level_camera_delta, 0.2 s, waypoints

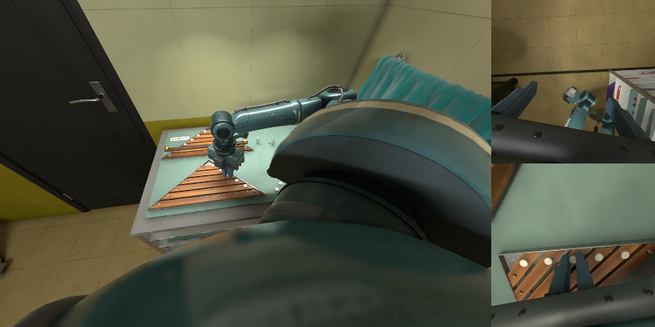R -64 466 369, -1 100 0, 87 1 -48, 11. L -486 266 -245, -1 100 1, 13 -1 99, 110. Base. Head -51 48. Camera 504, 0 74 67, 100 0 0

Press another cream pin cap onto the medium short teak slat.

R500518500500500500489 L500500501500500500500 B500500500
